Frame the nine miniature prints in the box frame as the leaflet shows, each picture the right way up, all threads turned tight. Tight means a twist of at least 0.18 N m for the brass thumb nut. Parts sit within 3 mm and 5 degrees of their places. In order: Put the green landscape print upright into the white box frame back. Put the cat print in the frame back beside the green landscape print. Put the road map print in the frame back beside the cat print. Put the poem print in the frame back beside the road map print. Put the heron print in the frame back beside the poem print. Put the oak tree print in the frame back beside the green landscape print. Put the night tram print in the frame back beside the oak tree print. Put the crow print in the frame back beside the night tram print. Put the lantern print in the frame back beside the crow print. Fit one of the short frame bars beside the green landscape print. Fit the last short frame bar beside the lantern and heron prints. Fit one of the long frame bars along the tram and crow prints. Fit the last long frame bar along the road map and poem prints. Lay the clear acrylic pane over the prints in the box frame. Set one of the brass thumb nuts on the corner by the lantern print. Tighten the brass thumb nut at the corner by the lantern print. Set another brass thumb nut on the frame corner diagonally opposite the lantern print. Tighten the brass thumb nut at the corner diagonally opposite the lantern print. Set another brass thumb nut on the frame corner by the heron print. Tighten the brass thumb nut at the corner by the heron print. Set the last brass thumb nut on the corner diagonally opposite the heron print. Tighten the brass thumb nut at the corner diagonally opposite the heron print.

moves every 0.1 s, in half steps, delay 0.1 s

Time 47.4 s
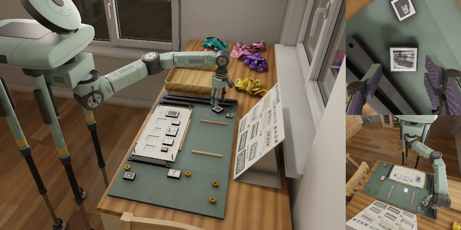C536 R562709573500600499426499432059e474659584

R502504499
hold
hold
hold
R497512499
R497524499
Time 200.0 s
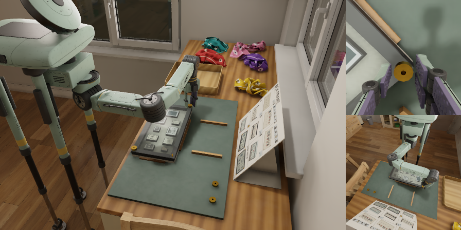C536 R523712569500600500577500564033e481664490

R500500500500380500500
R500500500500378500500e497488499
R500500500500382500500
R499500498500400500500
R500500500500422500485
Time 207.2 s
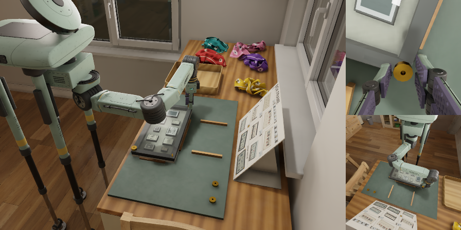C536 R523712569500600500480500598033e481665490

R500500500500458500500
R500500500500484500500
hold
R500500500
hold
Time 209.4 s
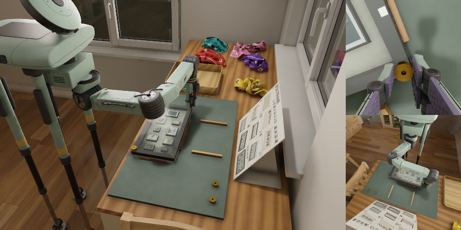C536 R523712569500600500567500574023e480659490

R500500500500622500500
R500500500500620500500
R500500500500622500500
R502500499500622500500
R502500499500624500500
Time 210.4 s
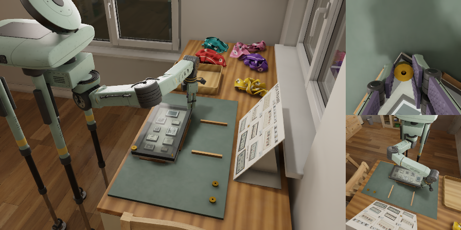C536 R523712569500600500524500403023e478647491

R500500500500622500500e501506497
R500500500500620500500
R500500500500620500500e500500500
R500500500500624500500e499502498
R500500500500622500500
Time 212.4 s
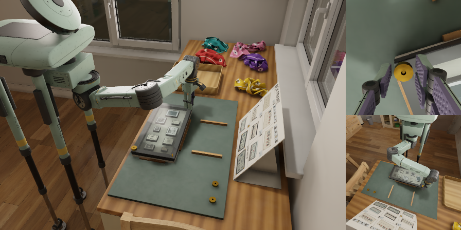C536 R523712569500600500457500410032e478649491

R500500500500378500500
R500500500500380500500
R498500501500380500500
R500500500500378500500
R500500500500380500500
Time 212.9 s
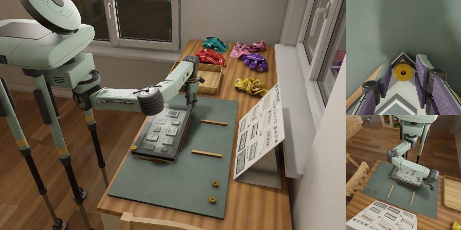C536 R523712569500600500559500420032e479655490

R500500500500378500500e506528500
R500500500500380500500
R500502500500380500500
R500500500500378500500
R500500500500380500500
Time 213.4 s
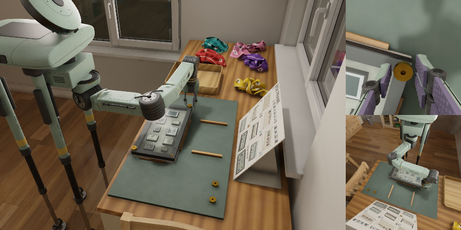C536 R523712569500600500599500515032e481661490

R500500500500378500500
R500500500500378500500
R500500500500380500500
R500500500500380500500
R500500500500378500500
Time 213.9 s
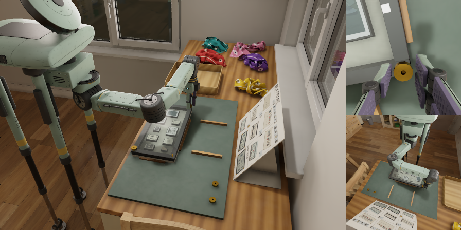C536 R523712569500600500533500595032e481664490

R500500500500384500500
R500500500500400500500
R500500500499422498485
R500500500499456498500
R500500500500484500500
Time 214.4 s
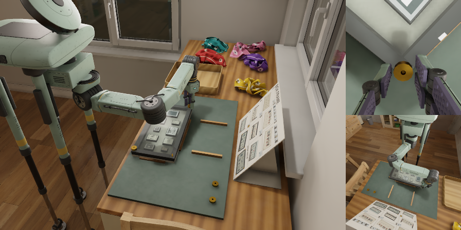C536 R523712569500600500449500586030e482666490

hold
hold
hold
hold
R500500500500500500490
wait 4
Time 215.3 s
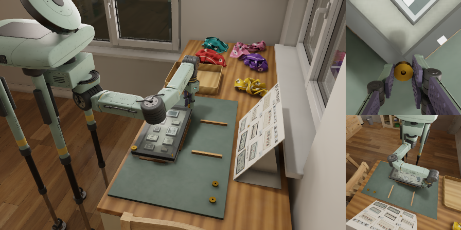C536 R523712569500600500446500584024e482667490

hold
hold
hold
R500500500500548500500e495470498
R500500500500598500500
R500500500500622500500
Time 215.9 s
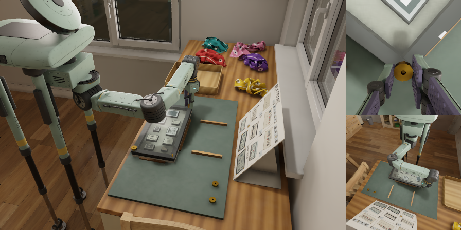C536 R523712569500600500466500594023e482665490

R500500500500622500500
R500500500500624500500
R500500500500624500500
R500500500500622500500
R500500500500624500500
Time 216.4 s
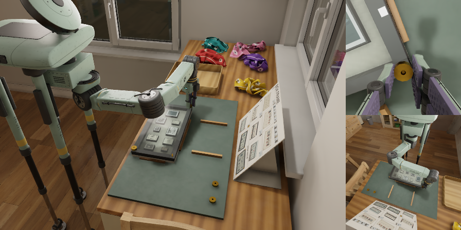C536 R523712569500600500567500574023e480659490

R500500500500624500500
R500500500500622500500
R500500500500622500500e498490501
R500500500500624500500
R500500500500624500500
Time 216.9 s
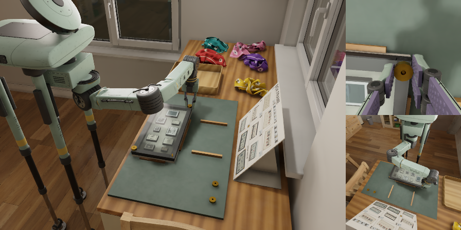C536 R523712569500600500597500474023e479654490

R500500500500622500500
R500500500500620500500
R500500500500622500500
R500500500500624500500
R500500500500620500500
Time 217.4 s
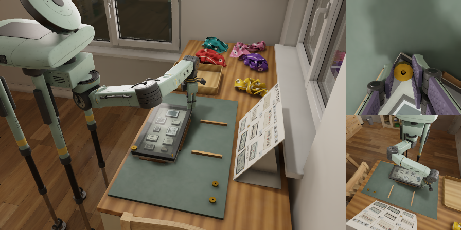C536 R523712569500600500522500402023e478648491

R500500500500610500500e499494503
R500500500500588500500
R500500500500554500500
R502500499500522500500
hold
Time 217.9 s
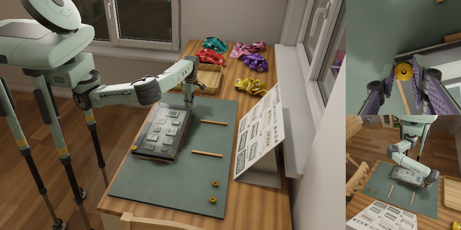C536 R523712569500600500451500413024e477644492

hold
R501500497500534500500e501514493
R501500497500570500500e505518496
R499500498500588500500
R499500498500586500500
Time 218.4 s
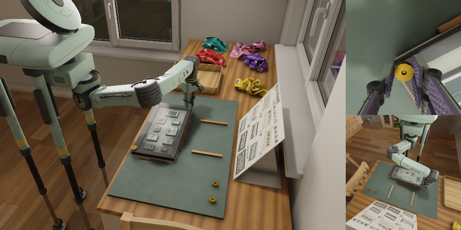C536 R523712569500600500426500432024e477647491

R498500501498586501500e501500502
R498500501498586501500e504510500
R500500500500586500500
R499500498500580500500
R498500501500554500500
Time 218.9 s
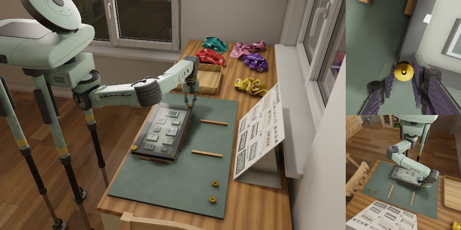C536 R523712569500600500400500501024e477646491

R498500501
hold
hold
R500500500501500502511
hold
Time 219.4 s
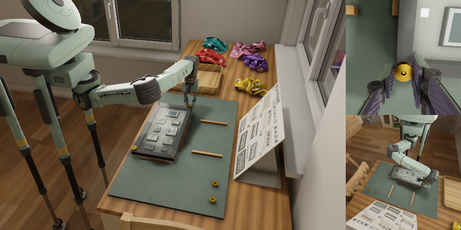C536 R523712569500600500402501517024e477644492

hold
hold
R500490500
R500472500
R504460479500484500500
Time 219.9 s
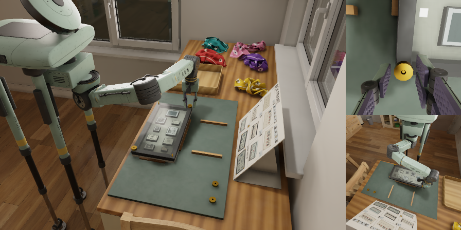C536 R523711569500600500402500517034e477644492

R510464440499458498500
R516478403500436500500
R519492379500420500500
R521498372500412500500e458538424
R520502371500408500500
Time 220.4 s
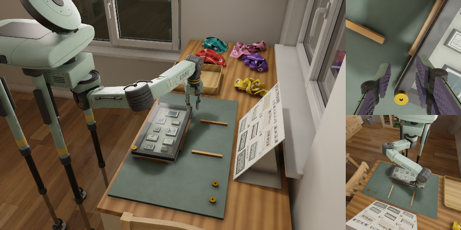C536 R527705548500600500405500469034e470644481

R521502372498410501500
R522500370498410501500
R521500368498408501500
R522500370499410498500
R521500372499410498500
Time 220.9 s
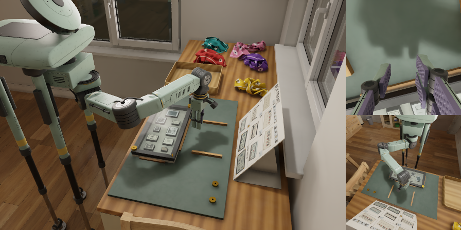C536 R532705515500600500456500410034e459653465

R520500371500410500500
R522502370498408501500
R522502374497410499500
R521500372499410498500
R521498372499410498500
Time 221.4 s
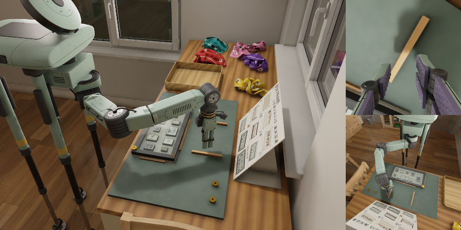C536 R538705481500600501534501406034e452658458

R523500372497410499500
R525502371497410499500
R523504378497414499500
R519506393497422499500
R514514419497440499500
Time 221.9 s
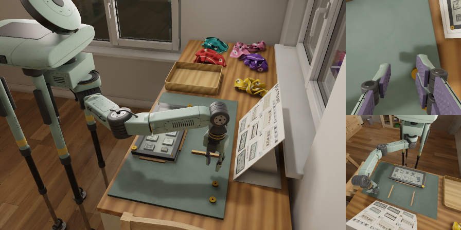C536 R543705449500600501590501456034e455660460

R508522458497468499500
R506524489497490499500
R504516498
R502508499
hold
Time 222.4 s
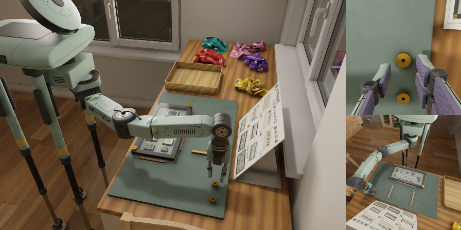C536 R545710440500600500597500476034e458662462

R500502500500498500500
hold
hold
hold
R501512502
R501526502
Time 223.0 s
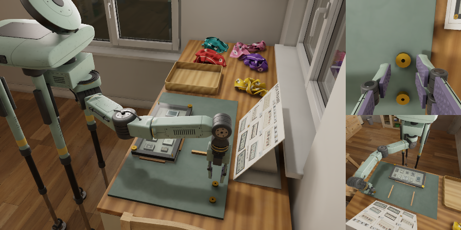C536 R545710440500600500597500477034e458662462

R500538500
R500538500
R500532500
R498526501
R500516500
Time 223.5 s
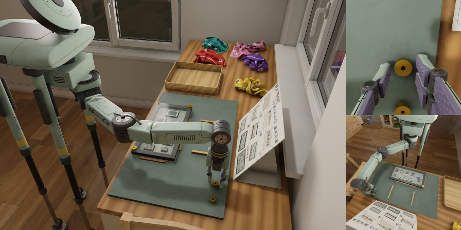C536 R545718441500600500597500477034e457667461

R500508500
hold
R500500500500500500483
hold
hold
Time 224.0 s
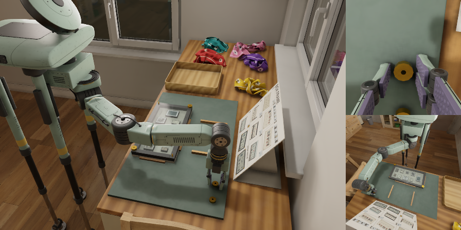C536 R545720441500600500597500477034e457668460

hold
hold
hold
hold
R500500500500500500490
hold
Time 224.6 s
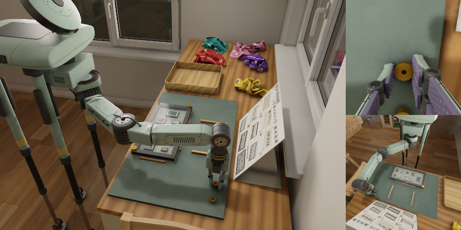C536 R545720441500600500597500477024e457668460

hold
hold
hold
R500480500
R500456500
R500422500
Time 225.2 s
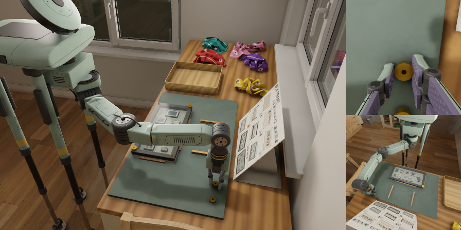C536 R545719441500600500597500477023e457667460

R495404504500494500500
R472412522500466500500
R448438541500432500500
R427470554500408500500
R419490561501396502500e414486453
